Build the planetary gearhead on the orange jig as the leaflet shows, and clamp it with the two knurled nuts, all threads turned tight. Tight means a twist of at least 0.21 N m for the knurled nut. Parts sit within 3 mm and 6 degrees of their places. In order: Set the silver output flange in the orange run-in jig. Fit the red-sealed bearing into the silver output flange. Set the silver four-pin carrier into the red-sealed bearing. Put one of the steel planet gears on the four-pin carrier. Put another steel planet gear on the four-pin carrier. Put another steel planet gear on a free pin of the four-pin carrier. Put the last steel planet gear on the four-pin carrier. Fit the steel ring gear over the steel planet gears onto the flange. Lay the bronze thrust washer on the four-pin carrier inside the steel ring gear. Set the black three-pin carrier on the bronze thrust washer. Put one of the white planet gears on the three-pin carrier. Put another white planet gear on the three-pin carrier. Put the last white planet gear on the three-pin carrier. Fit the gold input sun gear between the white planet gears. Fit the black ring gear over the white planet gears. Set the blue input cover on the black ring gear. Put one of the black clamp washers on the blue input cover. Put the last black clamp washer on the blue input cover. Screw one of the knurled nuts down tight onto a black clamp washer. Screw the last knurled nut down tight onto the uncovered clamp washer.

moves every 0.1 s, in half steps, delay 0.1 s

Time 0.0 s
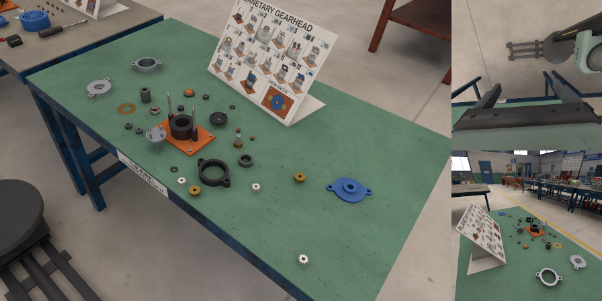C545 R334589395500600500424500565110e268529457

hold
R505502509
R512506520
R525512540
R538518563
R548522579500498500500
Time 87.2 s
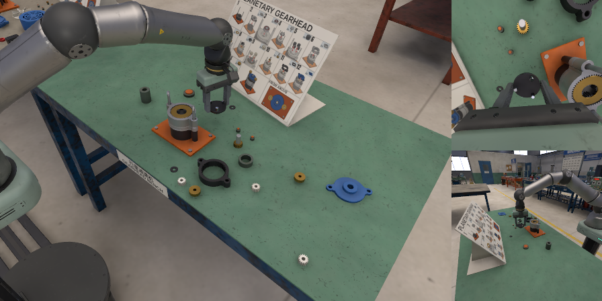C545 R498652451500600500418500443057e431568396

R446422468500478500500
R433438461500476500500
R425458458500476500500
R425476458500480502500
R440502466500486502500e462466467
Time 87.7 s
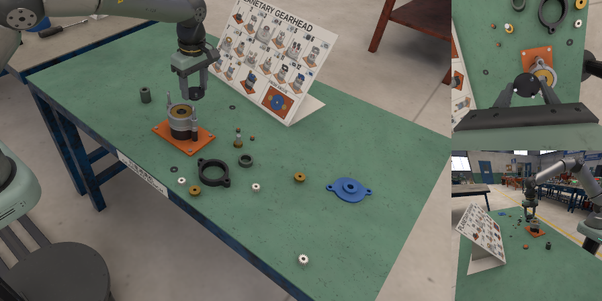C545 R480637441501600500432500427057e415550385

R461524479e483486478
R481530489500498502500
R492520497
R500512498
R502506500
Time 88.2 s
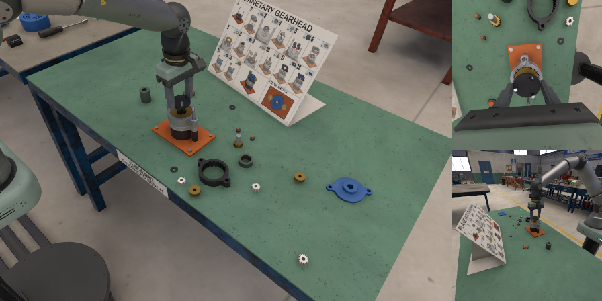C545 R474643438500600500434500425057e413549382

R500502500
hold
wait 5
R500506500
R500512500
R500514500
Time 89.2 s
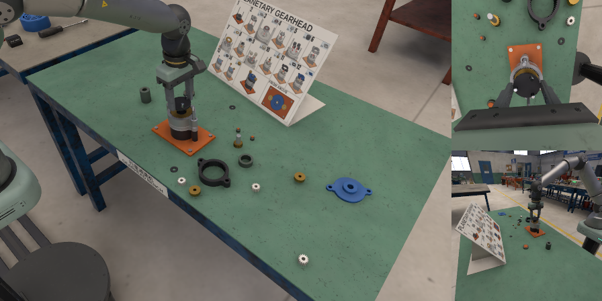C545 R474644438500600500434500425057e414549382

R500512500
R500512500
R500514502
R500514502
R500514500
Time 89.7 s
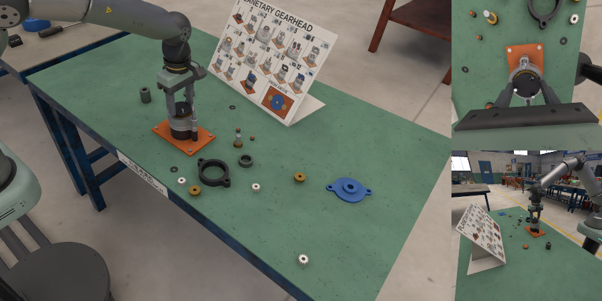C545 R474648438500600500434500425057e415551382

hold
hold
R500502498500500500510
R500502500500500500509
R500502500
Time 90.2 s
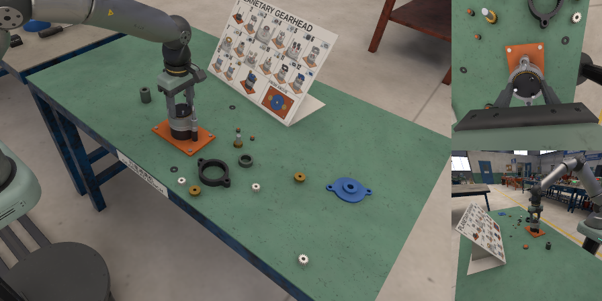C545 R474650438500600500434500425065e416551382

hold
hold
hold
R500486500
R500470498
R499448490
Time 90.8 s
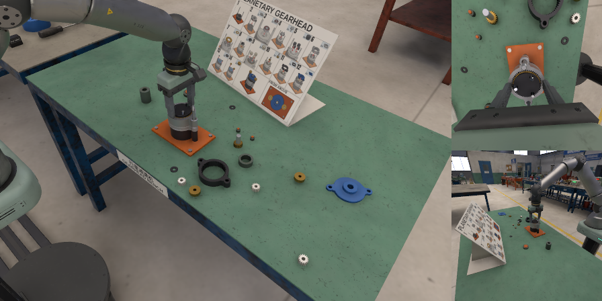C545 R474648438500600500434500425066e415551382

R501432476
R503442448
R506464422
R507486414
R505500420500500500470
